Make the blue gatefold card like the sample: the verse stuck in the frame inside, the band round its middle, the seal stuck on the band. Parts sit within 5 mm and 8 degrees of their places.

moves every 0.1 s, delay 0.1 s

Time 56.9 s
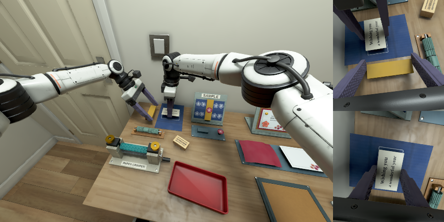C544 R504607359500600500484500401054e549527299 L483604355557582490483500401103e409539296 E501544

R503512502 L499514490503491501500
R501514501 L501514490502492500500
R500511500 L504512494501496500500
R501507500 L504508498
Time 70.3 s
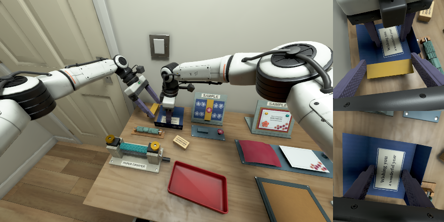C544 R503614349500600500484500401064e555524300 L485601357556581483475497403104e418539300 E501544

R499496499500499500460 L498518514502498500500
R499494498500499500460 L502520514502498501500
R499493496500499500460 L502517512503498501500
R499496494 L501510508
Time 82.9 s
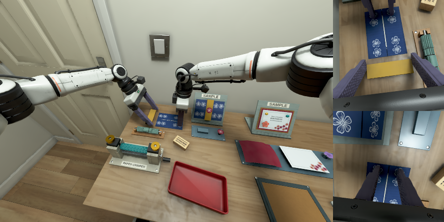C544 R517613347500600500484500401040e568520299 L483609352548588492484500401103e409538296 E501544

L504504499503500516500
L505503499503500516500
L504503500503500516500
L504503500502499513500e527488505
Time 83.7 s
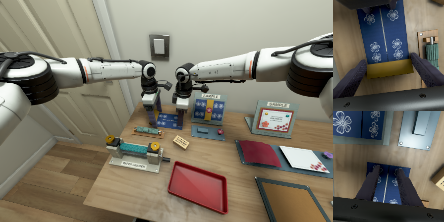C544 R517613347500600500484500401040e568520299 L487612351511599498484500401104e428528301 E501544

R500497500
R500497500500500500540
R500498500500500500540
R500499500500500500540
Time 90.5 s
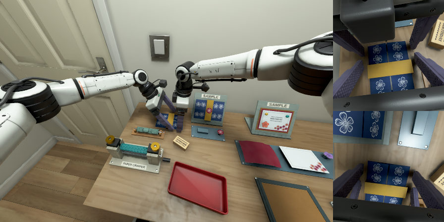C544 R517610346500600500484500401114e568519298 L508608348556582491484500401118e420542300 E501544

R519481470500500500460 L471475505e481487494
R530488468500500500460 L464480506e478489492
R538494470499500500460 L461482506
R547499479499500500460 L460484507
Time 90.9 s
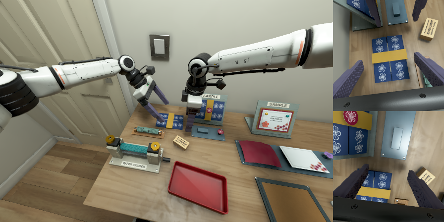C544 R527601335500600501484501401080e581508292 L495596350556582491485500401118e412534298 E501544

R552501488499500500474e540495479 L461484507
R554504492 L467487506
R553504493499500500493e538508478 L475490504
R545503494e534513480 L486496502
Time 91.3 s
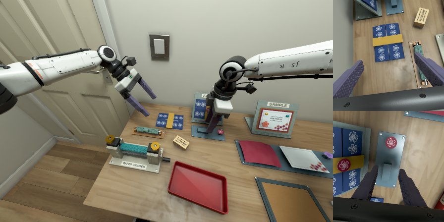C544 R550602329499600500484500401046e600507283 L479590353557582491484500401118e404532294 E501544

R534502496500500499500e527515484
R519501498e515511492 L500500500
hold
hold
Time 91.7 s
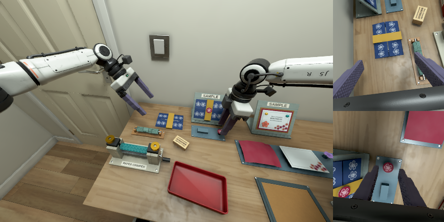C544 R562603328499600500484500401046e612513276 L477589353556582491484500401118e402532293 E501544

hold
R501507500
R501513500 L500500500
R500514500
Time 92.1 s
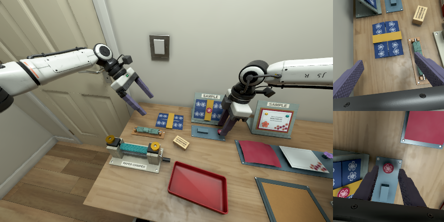C544 R562605328500600500484500401046e612513276 L477589353556582491484500401118e403532293 E501544

R500512500
R500507501
R500504501
hold
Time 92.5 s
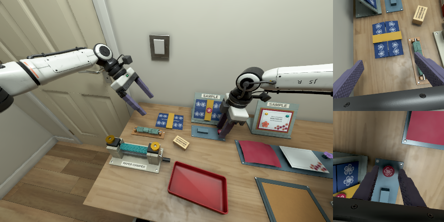C544 R562609328500600500484500401046e611515277 L477589353556582491484500401118e403532293 E501544

hold
R500499500500500500476
hold
hold
hold
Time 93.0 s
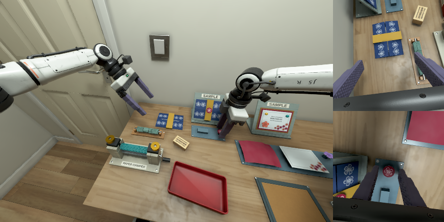C544 R562609328500600500484500401043e611515277 L477589353556582491484500401118e403532293 E501544

hold
R500500500
hold
R500500500500500500495
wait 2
R497488500
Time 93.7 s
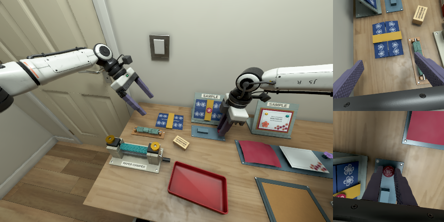C544 R562609328500600500484500401027e611515277 L477589353556582491484500401118e403532293 E501544

R492476501
R477480504
R462492507
R453498509
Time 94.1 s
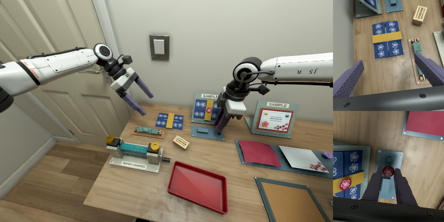C544 R555602329500600500484500401027e609512279 L477589353556582491484500401118e403532293 E501544

R450499510
R449500511
R449500512e458500520
R452502515e457503518
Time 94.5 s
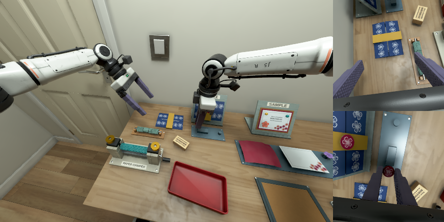C544 R533602334500600499484499401027e592512289 L477589353556582491484500401118e403532293 E501544

R454503519e457508516
R457505523
R461506525
R467506523
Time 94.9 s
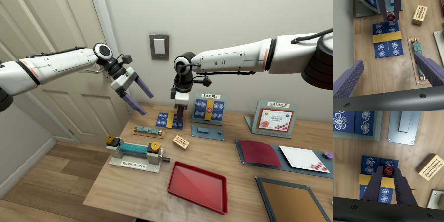C544 R513603342500600499484499401027e572515297 L477589353556582491484500401118e403532293 E501544

R475505519
R486503511
hold
hold
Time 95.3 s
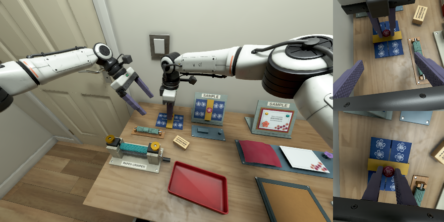C544 R503605348500600499484499401027e558521299 L477589353556582491484500401118e403532293 E501544

hold
hold
hold
R500506500
R500513501
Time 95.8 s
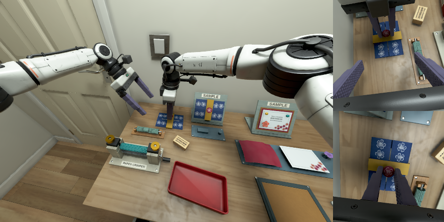C544 R503605349500600500484500401027e558521299 L477589353556582491484500401118e403532293 E501544

R500514500
R500511500
R500507500
R500504500
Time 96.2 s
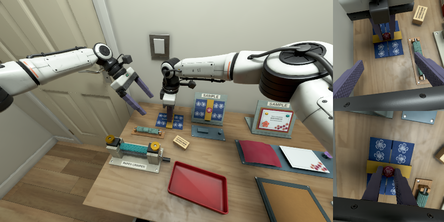C544 R503610349500600500484500401027e557524300 L477589353556582491484500401118e403532293 E501544

R500503500
R500503500
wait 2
R500500500
R500497500
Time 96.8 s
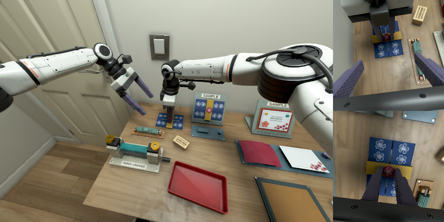C544 R503611349500600500484500401027e557524300 L477589353556582491484500401118e403532293 E501544

R500496500
hold
hold
R500500500
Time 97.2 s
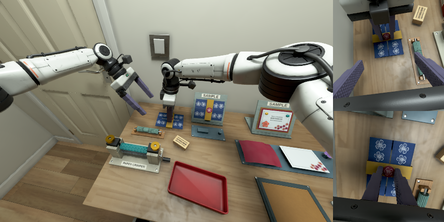C544 R503610349500600500484500401027e557524300 L477589353556582491484500401118e403532293 E501544

hold
R500502500
R500503500500500500517
R500503500
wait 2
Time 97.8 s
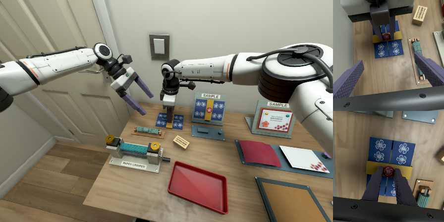C544 R503611349500600500484500401027e557524300 L477589353556582491484500401118e403532293 E501544

hold
hold
R500497500
R500482500
R500465500
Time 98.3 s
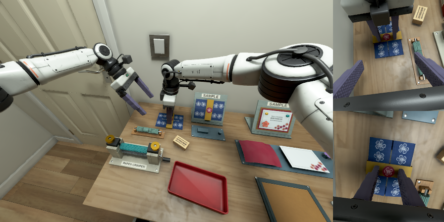C544 R503611349500600500484500401044e557524300 L477589353556582491484500401118e403532293 E501544

R500456500
R500455500
R500458500
R500465500
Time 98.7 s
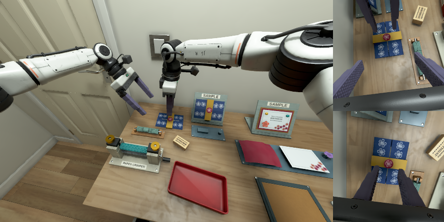C544 R503593349500600500484500401044e558516298 L477589353556582491484500401118e403532293 E501544

R500481500
R500495500
hold
hold
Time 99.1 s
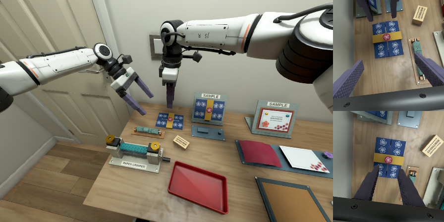C544 R503583349500600500484500401044e557512296 L477589353556582491484500401118e403532293 E501544

R500500500
hold
hold
hold
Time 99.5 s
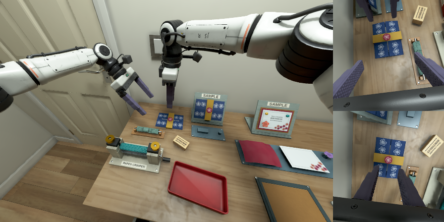C544 R503583349500600500484500401044e557512296 L477589353556582491484500401118e403532293 E501544

hold
hold
hold
hold
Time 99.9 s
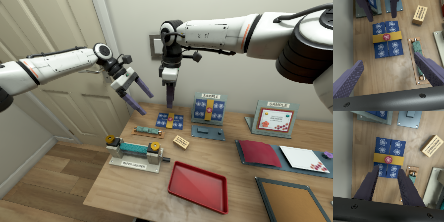C544 R503583349500600500484500401044e557512296 L477589353556582491484500401118e403532293 E501544

done
